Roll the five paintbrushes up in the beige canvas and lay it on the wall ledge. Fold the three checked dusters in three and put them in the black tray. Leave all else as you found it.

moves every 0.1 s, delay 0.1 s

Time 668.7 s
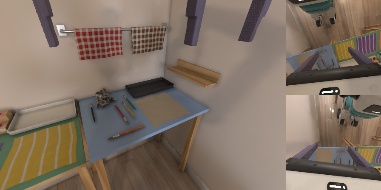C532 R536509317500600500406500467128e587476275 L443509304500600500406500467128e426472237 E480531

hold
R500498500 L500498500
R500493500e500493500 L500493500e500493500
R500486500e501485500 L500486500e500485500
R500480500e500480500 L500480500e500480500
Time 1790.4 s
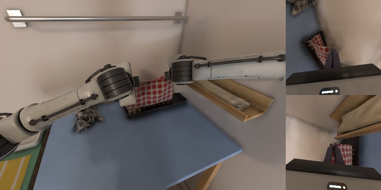C532 R538561392513543589518587455008e589512291 L490561372504545589482413545002e419557295 E500532

R500503499499500500500 L501504499499500500500
hold
hold
R500500500
hold
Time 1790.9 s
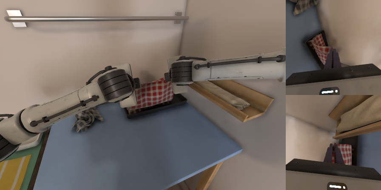C532 R538562392513544589519587454008e589513291 L491562371504546589482413546002e419557295 E500532

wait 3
R500500501 L499500501
R499500503 L498500503
R498500506 L497500505
R497500508 L497499508499499499500
R496499510499500500500 L496499510
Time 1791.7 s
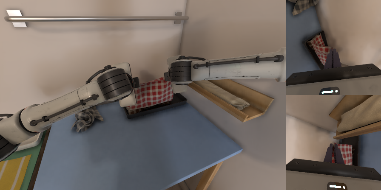C532 R538562393513545589519587454008e588513291 L490562373504546589482413546002e419557295 E500532

R496500511 L496499510499500499500
R495500511e489500504 L495500511
R495501511499500499500 L495501512
R495501511 L495502511499500499500
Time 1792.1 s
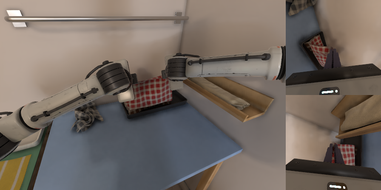C532 R536562398513546588519586453008e584514293 L488562377504547588480414547002e418557295 E500532

R496503511499500500500 L495503511
R496503511499500500500 L495504511499500500500
R495504511499500499500 L495504511498500499500
R495505511499500499500 L495505511
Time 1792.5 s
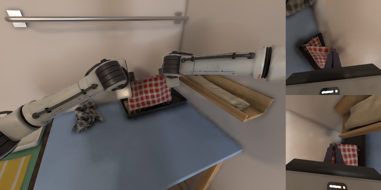C532 R534563403514547587519585451008e579516295 L486563382505549587480415548002e418557295 E500532

R496506511 L496506511
R496507510499500500500 L496507510499500500500
R496508509498499499500 L497508509498500499500
R496509508 L497509508498500499500
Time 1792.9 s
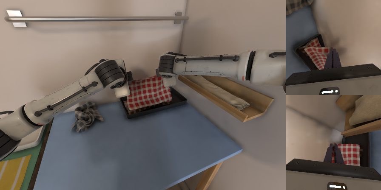C532 R532566408514549586520584449008e574519297 L484566387505550586479416550002e418557295 E500532

R497509508499500500500 L497509508
R497509508499500500500 L497509508498500500500
R497510508499500499500 L496510508498500499500
R497510508499500499500 L497510507
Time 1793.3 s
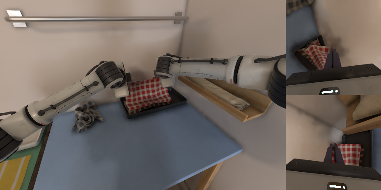C532 R530570411514551585521582447008e570522299 L482570391505553585478418553002e419558295 E500532

R497510508499500499500 L497510507499500499500
R497509507499500500500 L497510507498500499500
R498509506499500500500 L497509506
R498509506499500499500 L498509505499500500500
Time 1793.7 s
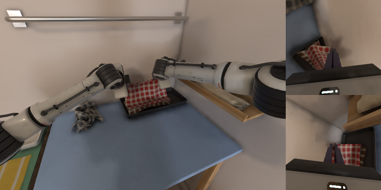C532 R529574415515552584522581446008e565527300 L481574394506555584477419554002e419559295 E500532

R498510505499500499500 L498510505499500500500
R497510505499500500500 L498510505
R498509506499500500500 L498509505499500499500
R498508505 L498508505
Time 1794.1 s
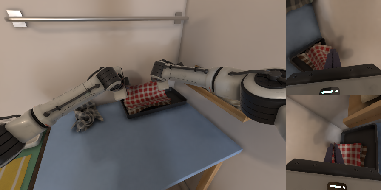C532 R528578417515554583522580444008e560531300 L480578397506556583477420555002e419561295 E500532

R498507504 L499507504499500500500
R499505503500500499500 L499505502
R499503502 L499503502499500500500
L499502501
